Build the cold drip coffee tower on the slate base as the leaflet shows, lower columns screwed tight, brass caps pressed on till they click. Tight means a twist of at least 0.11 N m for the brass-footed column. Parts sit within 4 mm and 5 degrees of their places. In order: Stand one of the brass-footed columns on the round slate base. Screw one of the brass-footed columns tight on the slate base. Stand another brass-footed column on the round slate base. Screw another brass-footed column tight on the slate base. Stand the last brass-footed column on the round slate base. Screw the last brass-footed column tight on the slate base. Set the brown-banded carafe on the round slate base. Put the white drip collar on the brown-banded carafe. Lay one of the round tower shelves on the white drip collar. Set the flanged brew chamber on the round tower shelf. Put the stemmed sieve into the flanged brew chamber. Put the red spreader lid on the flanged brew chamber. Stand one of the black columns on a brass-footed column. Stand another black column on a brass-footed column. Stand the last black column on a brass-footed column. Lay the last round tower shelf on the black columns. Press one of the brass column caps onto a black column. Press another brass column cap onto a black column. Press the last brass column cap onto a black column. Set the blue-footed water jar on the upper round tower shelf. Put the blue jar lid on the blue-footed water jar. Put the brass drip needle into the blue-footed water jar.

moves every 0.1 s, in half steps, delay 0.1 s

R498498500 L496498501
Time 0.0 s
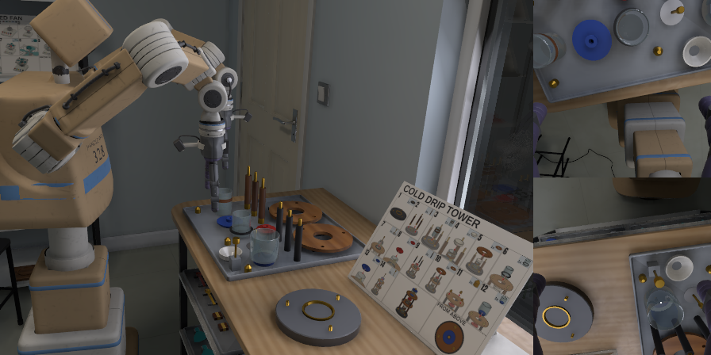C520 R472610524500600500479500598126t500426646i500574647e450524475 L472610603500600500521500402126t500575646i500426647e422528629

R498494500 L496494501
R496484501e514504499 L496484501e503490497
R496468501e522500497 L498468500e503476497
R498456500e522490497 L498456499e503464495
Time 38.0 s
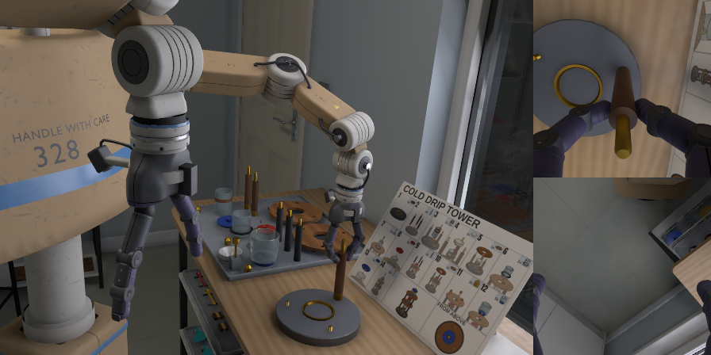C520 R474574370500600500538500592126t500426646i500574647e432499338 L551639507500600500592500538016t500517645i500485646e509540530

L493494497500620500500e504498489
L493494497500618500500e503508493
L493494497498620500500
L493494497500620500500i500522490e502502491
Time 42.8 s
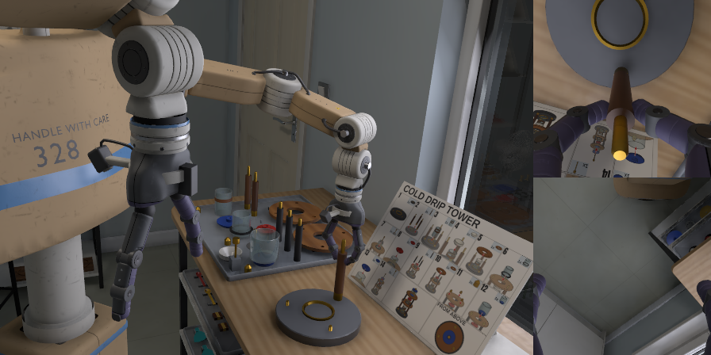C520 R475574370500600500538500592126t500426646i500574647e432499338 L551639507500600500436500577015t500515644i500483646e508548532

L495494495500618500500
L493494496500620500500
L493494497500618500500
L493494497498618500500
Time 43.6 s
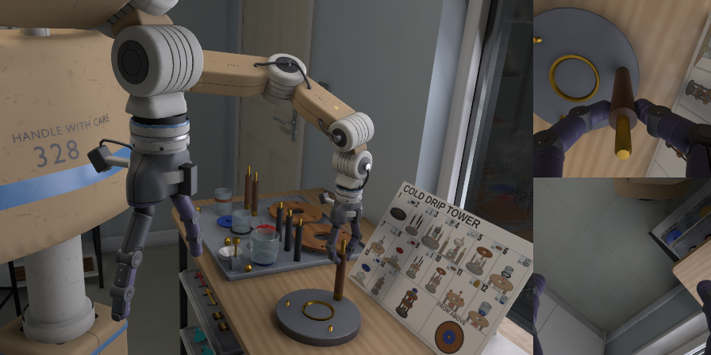C520 R474574370500600500538500592126t500426646i500574647e432499338 L551639507500600500588500548015t500517645i500485646e510539529

L493494497500622500500e502500491
L495494497500618500500t500481491i500527486
L495494497498618500500e504504491
L493494497500620500500e503506493
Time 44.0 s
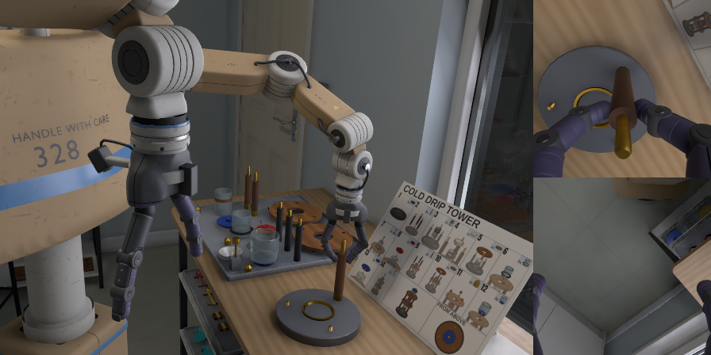C520 R474574370500600500538500592126t500426646i500574647e432499338 L551639507500600500594500466016t500517645i500485646e510538529

L493494497500618500500
L493494497500620500500e504502491
L493494496500620500500t500490496i500514494e504504491
L493494496500620500500t500501500i500501500
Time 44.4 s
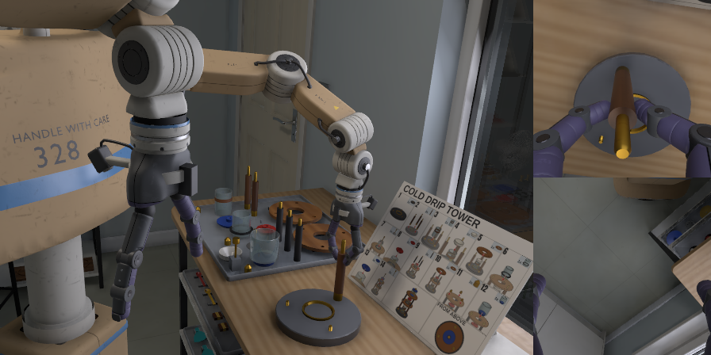C520 R475574370500600500538500592126t500426646i500574647e432499338 L551639507500600500548500412016t500517645i500485646e510538529

L493494497500570500500t500502500i500498500
L495494497500480500500t500504500i500497500
L498496499500412500500
L498498500500386500500t500501500
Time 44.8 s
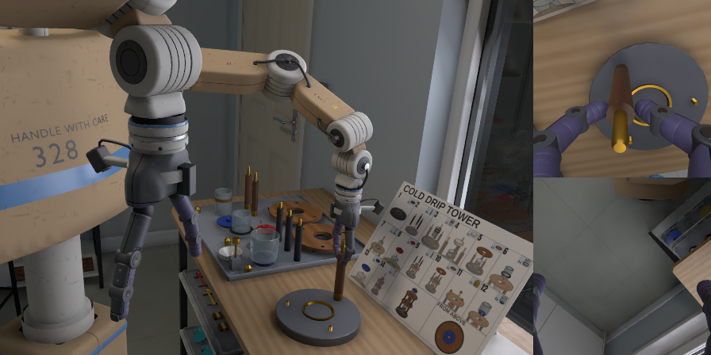C520 R474574370500600500538500592126t500426646i500574647e432499338 L551639507500600500527500404022t500520645i500481646e510538529

L498498500500382500500
L496496499500384500500t500500501i500498500
L496496499500382500500t500502501
L496496499500384500500i500498500
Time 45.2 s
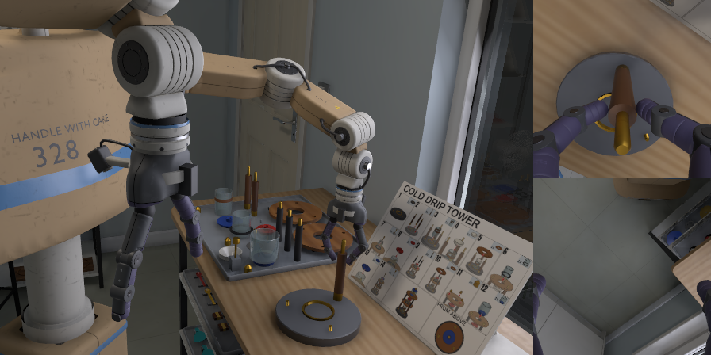C520 R474574370500600500538500592126t500426646i500574647e432499338 L551639507500600500590500456024t500521645i500480646e509542530

L496496499500384500500
L496496499500382500500t500501500i500499500
L496498499500382500500
L496498499500382502500
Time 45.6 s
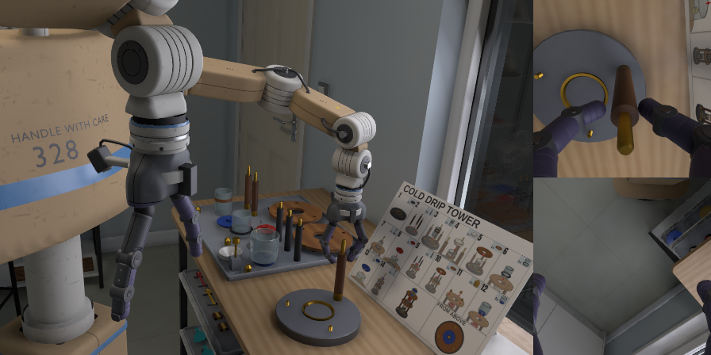C520 R474574370500600500538500592126t500426646i500574647e432499338 L551639507500600499589500546028t500522646i500478646e508547532

L496496499500382502500
L496496499502382500500
L496496501502382500500e499506494
L496496499500384500500
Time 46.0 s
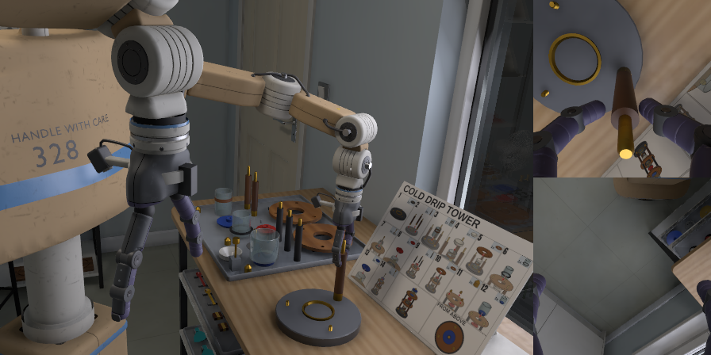C520 R474574370500600500538500592126t500426646i500574647e432499338 L551639507500600500526500597028t500523646i500478646e508550531

L496496499500384500500
L494496499500384500500e504506491
L496496499500380500500
L496496499500382500500e504496491
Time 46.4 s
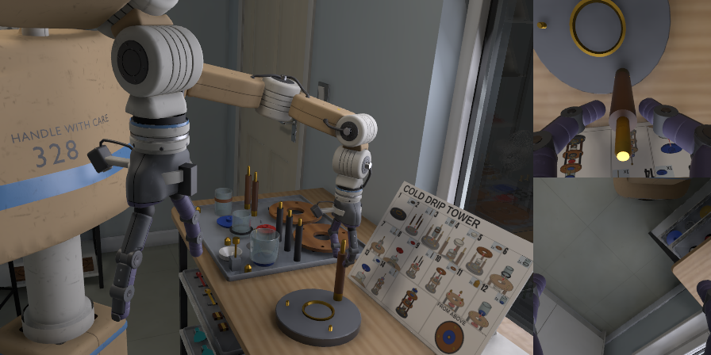C520 R474574370500600500538500592126t500426646i500574647e432499338 L551639507500600500455500589028t500523646i500478646e507551531

L496498499500384500500
L496494499500382500500e503498493
L496496499500382500500
L496496499502380500500e500496492
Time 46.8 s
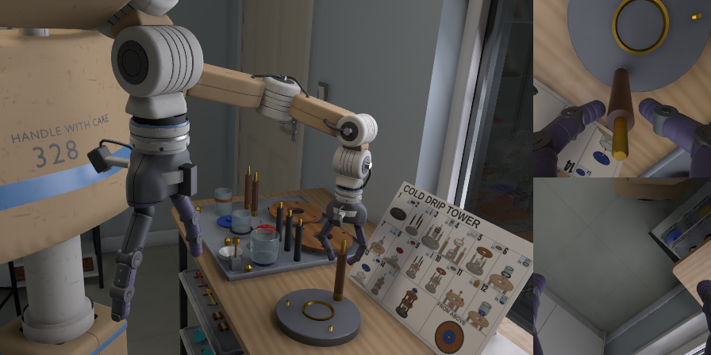C520 R474575370500600500538500592126t500426646i500574647e432499338 L551639507500600500404500527028t500523646i500478646e508551531

L496498499502382500500t500496500i500504500
L496496499500382500500
L496496499500408500500t500496500i500504500
L496496499500450500500i500501500
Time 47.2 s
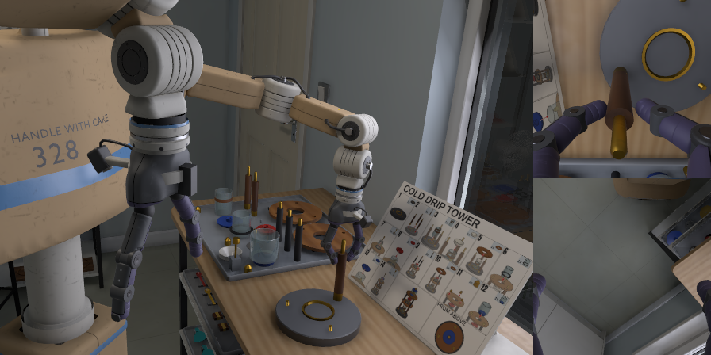C520 R474574370500600500538500592126t500426646i500574647e432499338 L551639507499600500415500447023t500519646i500480647e507551531

Lt500495498i500510497
L494496499t500486494i500523490
Lt500478489i500535481
Lt500478489i500536480
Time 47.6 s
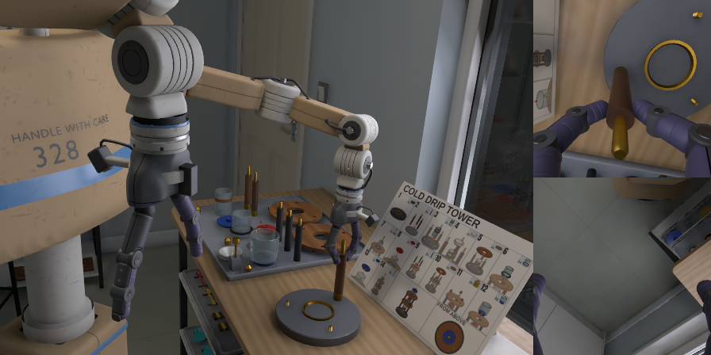C520 R475574370500600500538500592126t500426646i500574647e432499338 L551639507499600500422500437017t500515645i500482646e507552531

L494494499500526500500t500478489i500536480
L494494499500570500500
L494494499500604498500i500535481
L494494499500618498500t500479490
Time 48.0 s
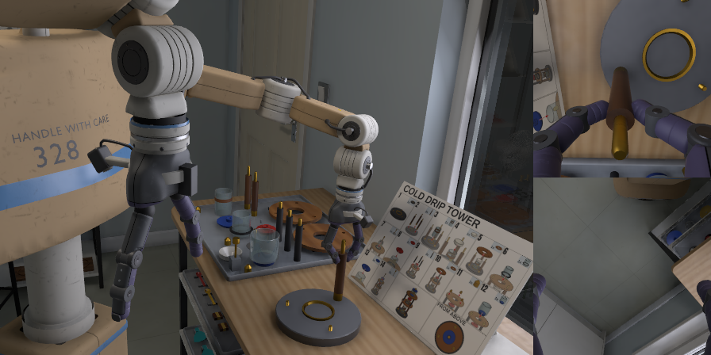C520 R474574370500600500538500592126t500426646i500574647e432499338 L551639507500600500407500464015t500515644i500483646e507552531

L496494499500618500500
L496494499500618500500e509482488
L495494497500618500500t500480490i500534482
L495494497500618500500i500533482
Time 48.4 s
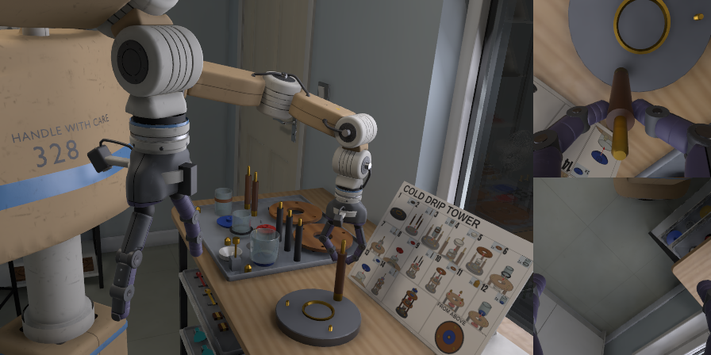C520 R474574370500600500538500592126t500426646i500574647e432499338 L551639507500600500411500545015t500515644i500483646e508549531

L495494497500618500500t500480491i500532483
L495494497500618500500
L495496497500616500500
L495496497500616500500e507480486
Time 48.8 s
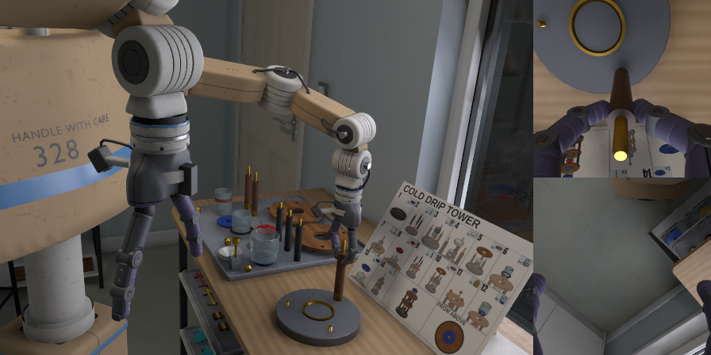C520 R474574370500600500538500592126t500426646i500574647e432499338 L551639507500600500474500597015t500515645i500484646e508546531

L495496495498616500500t500480491i500530485
L495496495498618500500
L495496495500618500500t500481491i500528486
L495496495500616498500
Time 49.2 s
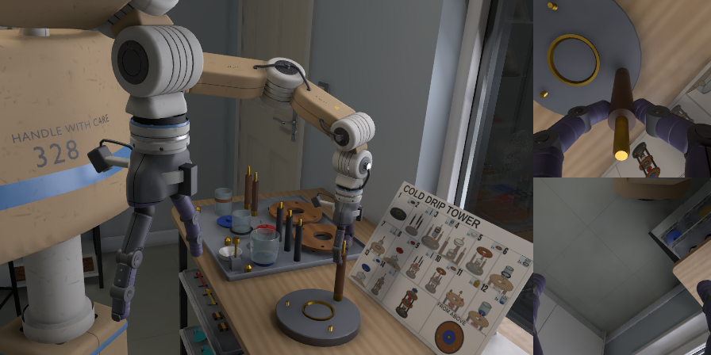C520 R474574370500600500538500592126t500426646i500574647e432499338 L551639507500600500554501584015t500516645i500484646e509542530

L495496495500616500500t500482492i500527487
L495496495498618500500i500526487
L495496495498618500500i500525488e504498489
L493496496500620500500
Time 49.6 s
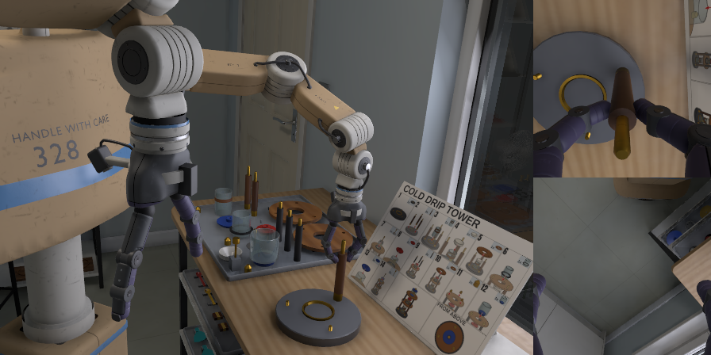C520 R475574370500600500538500592126t500426646i500574647e432499338 L551639508500600500599500517016t500516645i500484646e510539529

L493496496500618500500e504502489
L492496494500618500500t500482492e504508491
L493496496498616500500i500525488e503508493
L493496496500618500500t500483492
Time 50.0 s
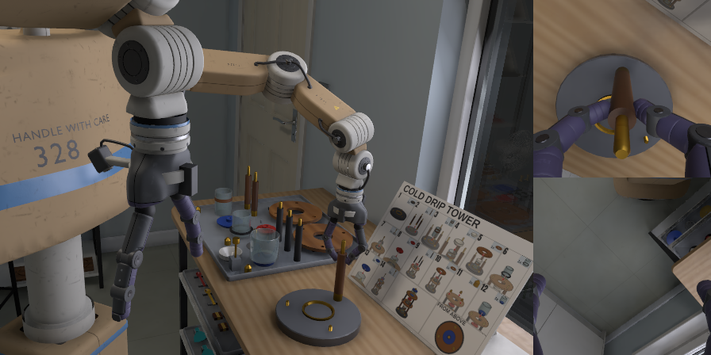C520 R475574370500600500538500592126t500426646i500574647e432499338 L551639507500600500579500438016t500516645i500484646e510539529

L491496496500616500500t500491497i500513495e504504491
L491496496500618500500t500500501i500501500e503506493
L491496496500568502500t500502500i500498500e502506489
L495496497500480500500t500504500i500496500e502508491
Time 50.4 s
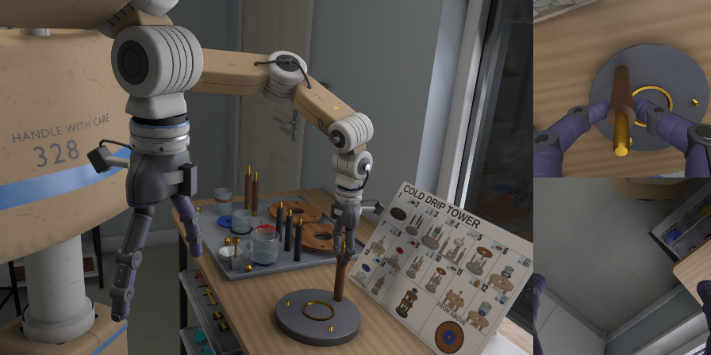C520 R474574370500600500538500592126t500426646i500574647e432499338 L551639507500600500510500400018t500517646i500483646e510539529

L498496499500410500500
L498498500500384500500
L496498501500380500500t500501500i500499500
L496496501500384500500t500502500i500499500
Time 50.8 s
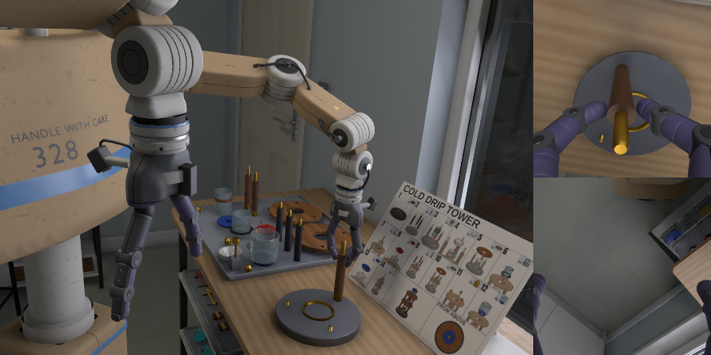C520 R474574370500600500538500592126t500426646i500574647e432499338 L551639507499600500564500423025t500521646i500480646e509541529

L496496499500384500500i500498500
L495498497500382500500
L496496499502384500500
L496496501502384500500
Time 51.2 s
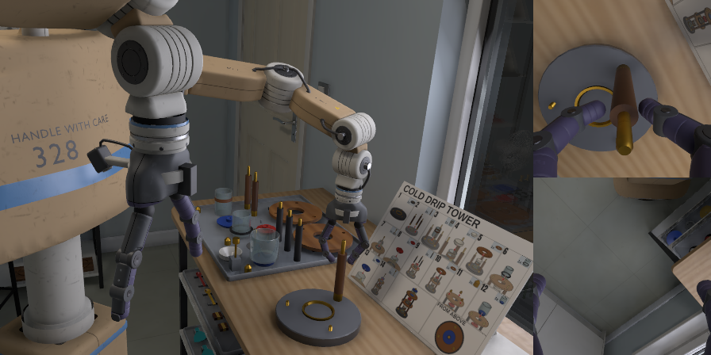C520 R474574370500600500538500592126t500426646i500574647e432499338 L551639507500600499600500495028t500522646i500478646e509545531

L496496499500384500500
L496498499500382500500
L496496499500382500500
L496496499500382500500
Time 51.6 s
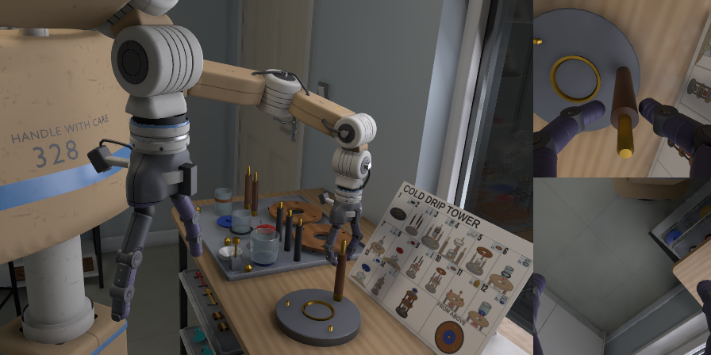C520 R474574370500600500538500592126t500426646i500574647e432499338 L551639507500600500563500577028t500522646i500478646e508549532

L496496499500382500500t500496500i500505500
L496498499500384500500e502508489
L496496499500406500500t500496500
L496496499500452500500t500501500i500504500
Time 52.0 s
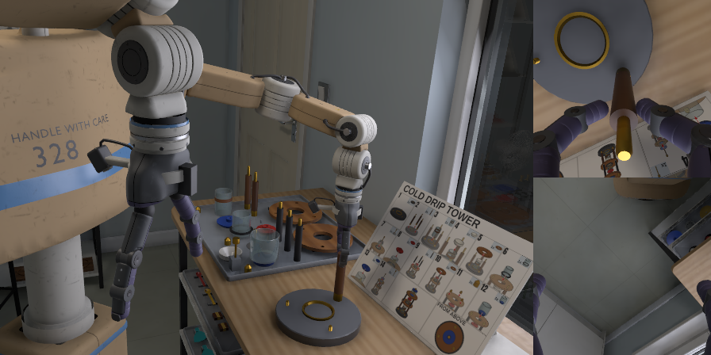C520 R474574370500600500538500592126t500426646i500574647e432499338 L551639507500600500497500600022t500519646i500481646e507551532

Lt500495498i500509497
Lt500485494i500521490
Lt500475489i500533482
Lt500476488i500533481
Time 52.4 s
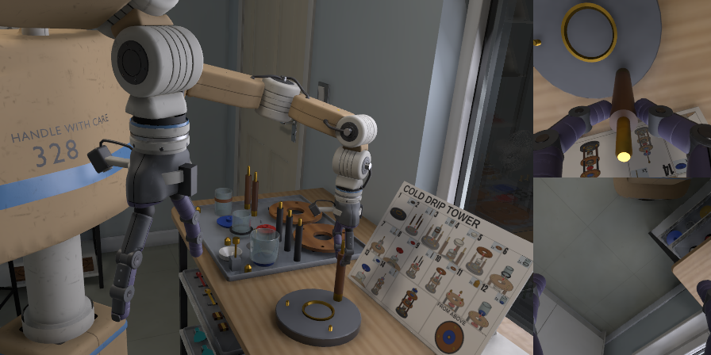C520 R474574370500600500538500592126t500426646i500574647e432499338 L551640507500600500484500599016t500517645i500485645e507551531

L496494499500508500500t500477489
L496494499500546500500t500478490i500532483
L495494497500588500500t500479490i500531483
L495494497500612500500i500531484
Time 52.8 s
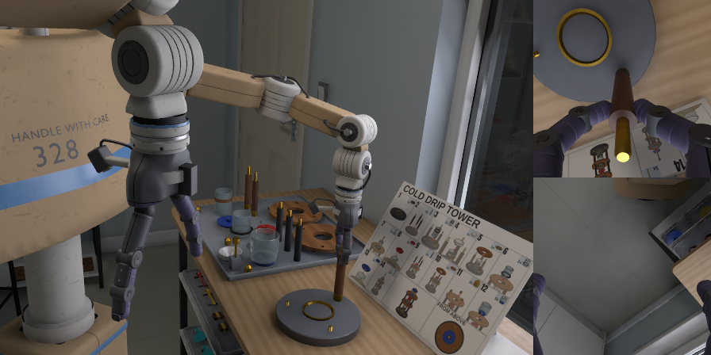C520 R474574370500600500538500592126t500426646i500574647e432499338 L551640507500600500505500600015t500516645i500485645e507551531

L497494497500618500500i500530484
L497494497498620500500t500480491i500529485e507480488
L497494495498618500500
L495494495500618498500
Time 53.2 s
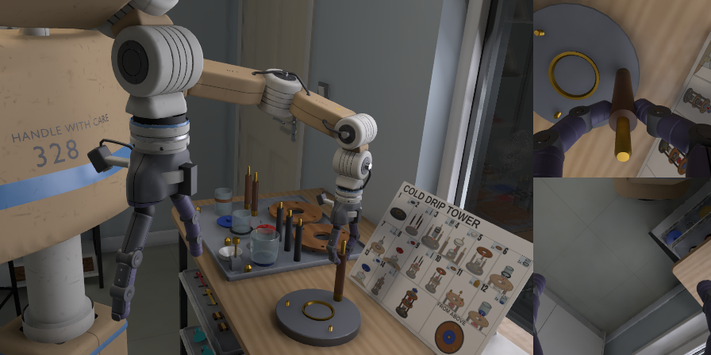C520 R474574371500600500538500592126t500426646i500574647e432499338 L551640508499600500577501563015t500517645i500485645e508548531

L495494495500616498500
L495494495498618500500t500480491i500527486
L494494493498618500500
L494494493500620500500t500481492i500526487
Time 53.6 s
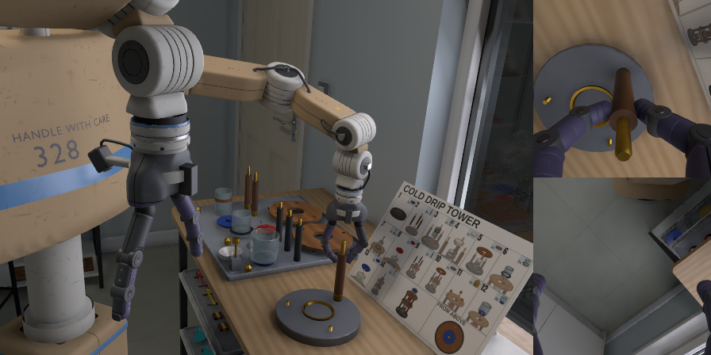C520 R475574370500600500538500592126t500426646i500574647e432499338 L551640508499600500599501486015t500517645i500485645e509544531

L494494493500616500500
L492494494500618500500
L492496494498618500500t500486494i500520491
L490496494498618500500t500495498i500507497
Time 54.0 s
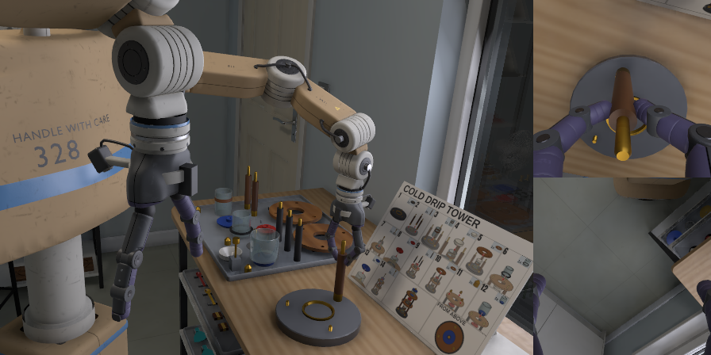C520 R475574370500600500538500592126t500426646i500574647e432499338 L551640508500600500557500418015t500517645i500485646e509541529

L490496494500604500500t500501500i500499500
L491496496500526500500t500504500i500498500
L493496497500442500500t500505500i500498500
L498496499500392500500t500503500
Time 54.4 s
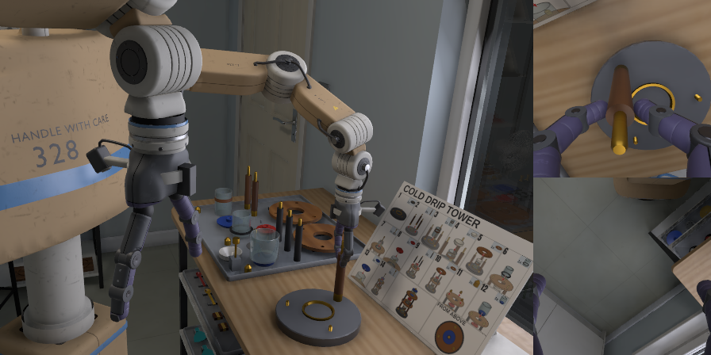C520 R474574370500600500538500592126t500426646i500574647e432499338 L551639507500600500527500404023t500520645i500481646e510540529

L498498500500382500500
L496498501500382500500
L496496499500382500500i500499500
L496496499500384500500t500501500i500498500
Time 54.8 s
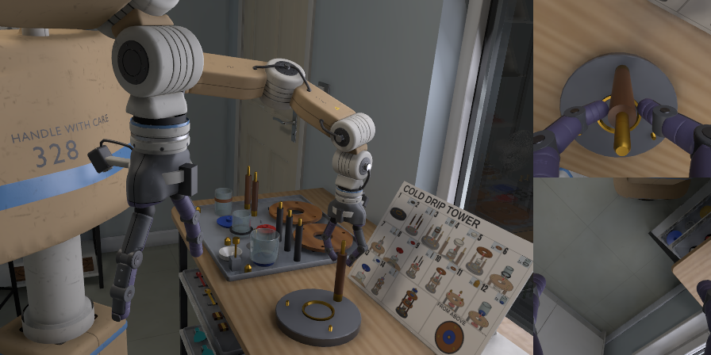C520 R475574370500600500538500592126t500426646i500574647e432499338 L551640507500600500584500446024t500521645i500481646e509543530

L494496499500382500500
L496496499500384500500i500498500
L496496499500382502500t500501501
L496498499500384502500
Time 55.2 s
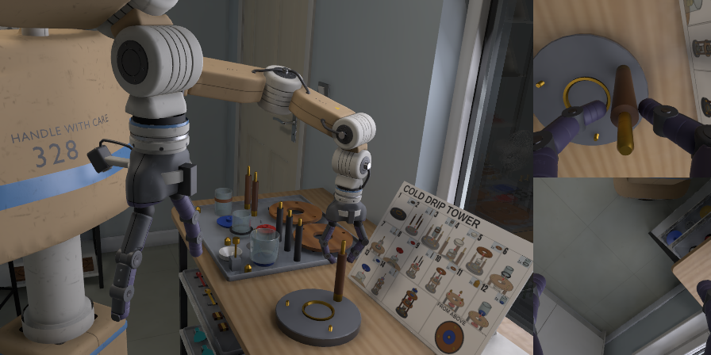C520 R474574370500600500538500592126t500426646i500574647e432499338 L551639507500600499593500536028t500522645i500478646e508547531

L496498499500384500500t500496500i500504500
L496496499502380500500t500495500e500510492
L496496501502390500500t500495500
L496496499500428500500t500501500i500504500
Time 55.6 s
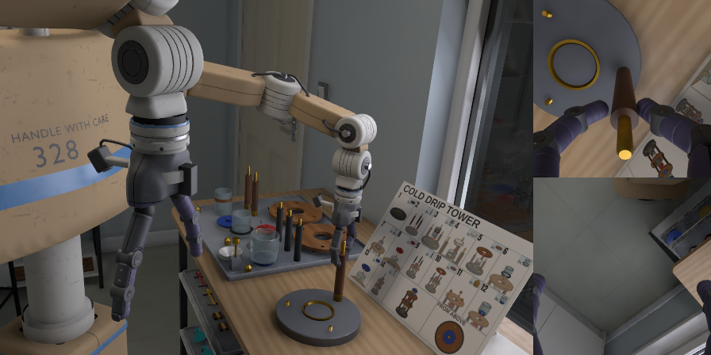C520 R474574370500600500538500592126t500426646i500574647e432499338 L551640507500600500546500589022t500520646i500481646e508549531

Lt500494498i500508498
L495496497500496500500t500485494i500520492
Lt500477489i500530484
hold
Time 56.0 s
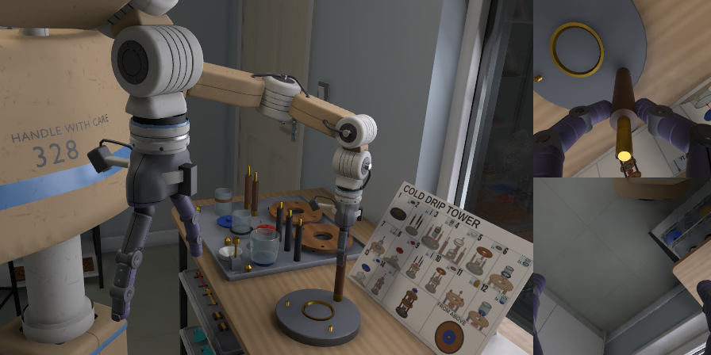C520 R474574370500600500538500592126t500426646i500574647e432499338 L551640507500600500525500597016t500518646i500485646e508550531

L496494499500506500500t500479491i500528486
L496494499500534500500i500527486
L496494499500564500500i500526487
L495494497500580500500t500480492
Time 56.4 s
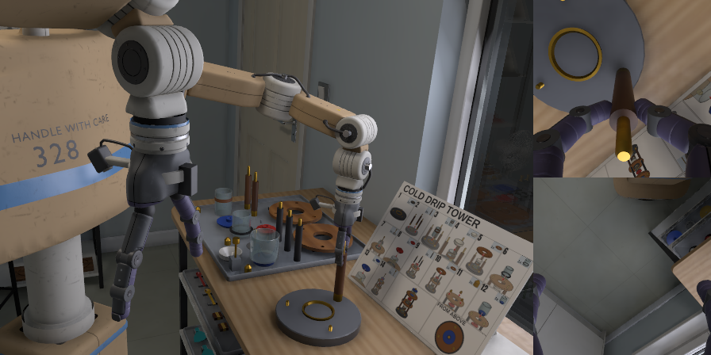C520 R474574370500600500538500592126t500426646i500574647e432499338 L551640507500600500540500592015t500517645i500486645e508550531

L495494497500584498500
L495494497500584498500
L495494497500582500500
L495494497500566500500
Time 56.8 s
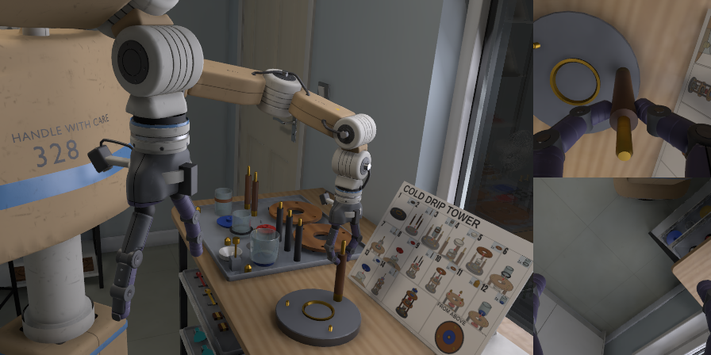C520 R474574371500600500538500592126t500426646i500574647e432499338 L551640507500600500584500554015t500517646i500486645e508548532

L495494497500550500500
L495494495498542500500
L495494495498540500500
L495494495500538500500
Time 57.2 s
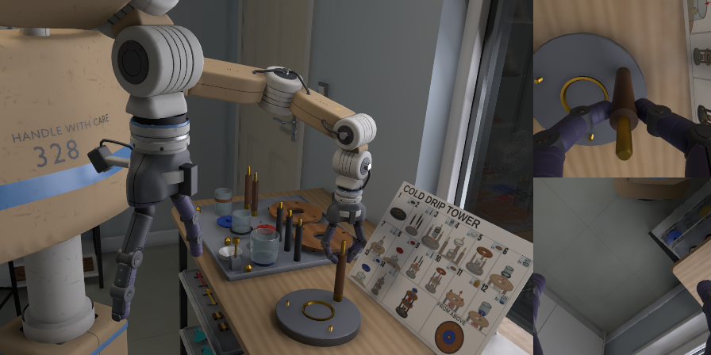C520 R475574370500600500538500592126t500426646i500574647e432499338 L551640507500600500598501520015t500517646i500486645e508547531

L495494495500538500500
L495494495500538500500
L495494495500540500500
L495494495500540500500
